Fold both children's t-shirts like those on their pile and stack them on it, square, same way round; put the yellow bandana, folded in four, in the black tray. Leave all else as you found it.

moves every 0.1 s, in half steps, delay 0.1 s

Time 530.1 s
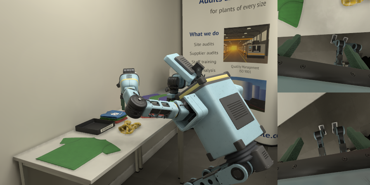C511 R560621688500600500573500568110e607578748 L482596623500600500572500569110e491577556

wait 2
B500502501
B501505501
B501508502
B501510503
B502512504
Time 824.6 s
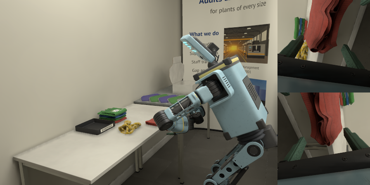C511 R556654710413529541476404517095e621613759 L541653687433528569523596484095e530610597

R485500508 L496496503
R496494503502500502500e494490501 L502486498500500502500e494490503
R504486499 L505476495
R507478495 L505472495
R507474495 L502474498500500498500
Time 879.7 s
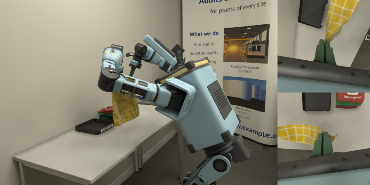C511 R481556685461592508530505595002e553541727 L453554637478591536582537457002e459538549

hold
hold
hold
hold
hold
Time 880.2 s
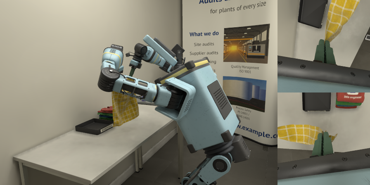C511 R481556685461592508530505595002e553541727 L453554637478591536582537457002e459538549

hold
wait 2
R494502503500502500500 L492500501
R487504506 L484502501
R479506509500502498500 L476506502
R476508512500504498500 L470506501498500502500
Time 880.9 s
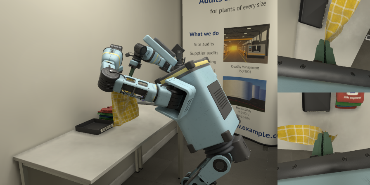C511 R479556686461592508531505595002e552541727 L451555637478591536582537457002e459539549

R472510515500504500500 L464508502
R470510517502504500500 L462508502496500503500
R466512518502506500500 L458512503
R462516518502508500500 L454514503496500503500
R461520521500508500500 L452516506496498503500e499502508
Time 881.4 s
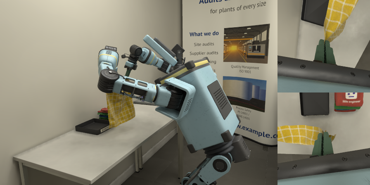C511 R471559690463592510536504593002e548542724 L441557638477591534582537456002e458541551

R461520521500508500500 L455518509496498503500
R465524520502506500500 L461520512
R467526520502504500500e486508490 L466526516498500502500
R468530517e491506493 L468530517
R471532519 L470532517
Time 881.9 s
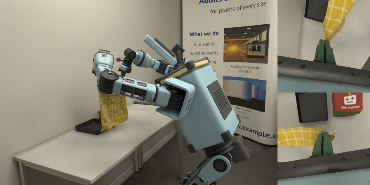C511 R461566695464592513540503591002e544545721 L429563641475592531581537456002e458543555

R474534516 L474534516
R480534511 L480534513
R487534506 L487534508
R496530501 L496532501
R509528494 L509526492
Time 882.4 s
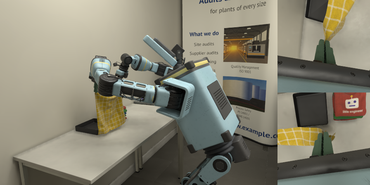C511 R456575699464592513540503591002e542549721 L424572644474592531581538456002e456548557

R520524489 L520524487
R530524483 L530524483e499502472
R535524480 L535522480e499504472
R537522480500500498500 L537520478498500498500e499510472
R537524480497500496500 L537524478497500496500e500512474
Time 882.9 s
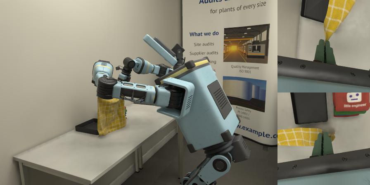C511 R462582695464592513540503591002e546553726 L431578640474592531581538456002e456551550

R537520478497500496500 L537518478e501506471
R541520477497500496500 L539520475497500496500e501508471
R543518475499500496500 L541518475e502506475
R543520475499500496500 L543520477497502496500
R543524475497500494500 L541522475497502496500
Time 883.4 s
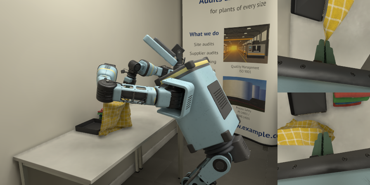C511 R473587688466593512540503591002e550556729 L441584634476593529582535455002e456552543

R541524477495500495500 L541522475497500494500
R541524477497500492500 L541522475497500494500
R543524475497500492500 L543524475497502494500
R541526475497500494500 L541526475495500493500
R539528477497500494500 L539528477495500493500
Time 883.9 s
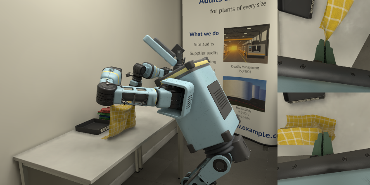C511 R484593682471595509541504591002e552560731 L453590627481594527583530454002e457555538

R537530480494500491500e507512507 L537530478495502493500e506506485
R537532480494500489500e507510505 L535532478494502491500e502506486
R535534480494500489500 L535534480494500489500e502508488
R531536481494500489500 L533536480494500489500e501516492
R530536483494500491500 L530534483494502491500e501512492
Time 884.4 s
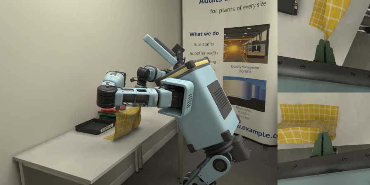C511 R494602676479598505541504591002e553563733 L462599622489597523585521452002e458558534

R528534483494500491500 L526532484494502491500e501512494
R522526486495500493500 L522524486495500493500
R520526489495500493500 L520528487495500493500
R517524491495500493500 L518526489495500493500
R515520492497498494500 L515520492497500494500
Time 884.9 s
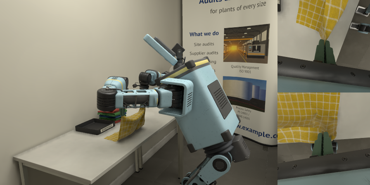C511 R501610672486599500541506591002e554568733 L469607618497598518586512451002e458561533

R513518492497498496500 L513516494497502494500
R509514494497500496500 L509514494
R508512497 L507512495497500496500
R506510497499500496500 L506510497
R504504497500500498500
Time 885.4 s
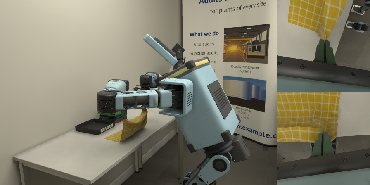C511 R503614671490599498541506591002e555571733 L472611616501599516586507450002e458563533

hold
hold
hold
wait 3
R498502500500502498500 L494502501500502498500
R498502500497506496500 L487504504497506496500
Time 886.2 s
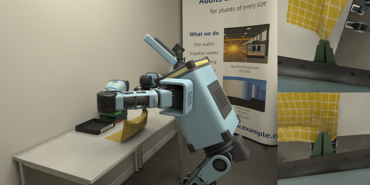C511 R504614671490600498541506591002e554571733 L472611616501599515586507450002e458563533

R496504503497510496500 L477506510497508494500
R493504505495514495500 L470510513495510493500
R489508508495516493500 L466514516494514491500
R483512509495518493500 L463516520494514491500
R480516513495512493500 L461518523492510491500
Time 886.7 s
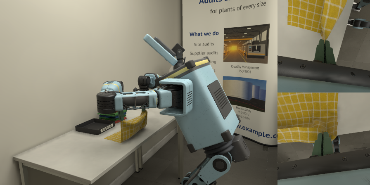C511 R502616672495600495552507585002e554572733 L464614619509599511581499442002e456565538

R475518520495506493500 L461520525490506489500
R470520527495502493500 L464524526490504487500
R464524530495500495500 L464526526492502487500
R464528530495500495500 L466528526492502489500e495506545
R466528528495500495500e491510493 L468528526490502489500
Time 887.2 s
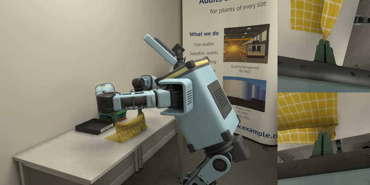C511 R494622678502599490556507583002e553576731 L454620626520598503578485439002e454568550

R468528526495500495500 L469528523490500489500
R468528526495500497500 L469530523492500489500
R471536523497500494500 L471536523492502487500
R473536521497500494500 L471536523490502487500
R475536520495500495500 L473538521490500489500
